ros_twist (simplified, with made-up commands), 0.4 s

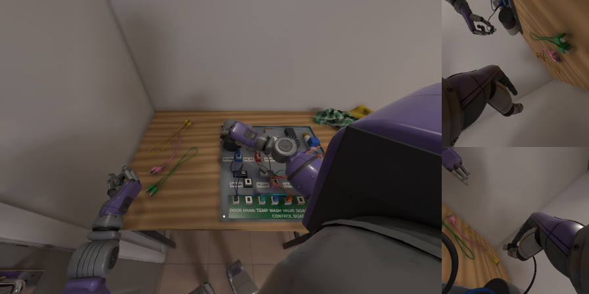R 451 -238 995, 77 24 -59, 41 53 74, 5, tips 16 32 125, 16 58 126, 7 45 63, -10 43 56. L 457 138 999, 98 21 4, -21 98 -5, 12, tips 15 -27 124, 15 -66 125, 6 -43 74, -10 -40 66. Base. Head -28 50. Camera 97 -35 1409, 57 -30 -76, -47 -88 0

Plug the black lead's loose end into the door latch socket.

right_twist: {linear: {x: -0.095, y: -0.022, z: -0.014}, angular: {x: -0.78, y: -0.38, z: 0.82}}
right_gripper: {position: 0.000}
right_thumb: {thumb_x: 0.000, thumb_y: 0.000, thumb_z: 0.000}
right_index: {index_x: 0.000, index_y: 0.000, index_z: 0.000}
right_middle: {middle_x: 0.000, middle_y: 0.000, middle_z: 0.000}
right_ring: {ring_x: 0.000, ring_y: 0.000, ring_z: 0.000}
left_twist: {linear: {x: 0.000, y: 0.000, z: 0.000}, angular: {x: 0.00, y: 0.00, z: 0.00}}
left_gripper: {position: 0.012}
left_thumb: {thumb_x: 0.000, thumb_y: 0.000, thumb_z: 0.000}
left_index: {index_x: 0.000, index_y: 0.000, index_z: 0.000}
left_middle: {middle_x: 0.000, middle_y: 0.000, middle_z: 0.000}
left_ring: {ring_x: 0.000, ring_y: 0.000, ring_z: 0.000}
cmd_vel: {linear: {x: 0.000, y: 0.000}, angular: {z: 0.000}}
head: {pan: 0.00, tilt: 0.00}
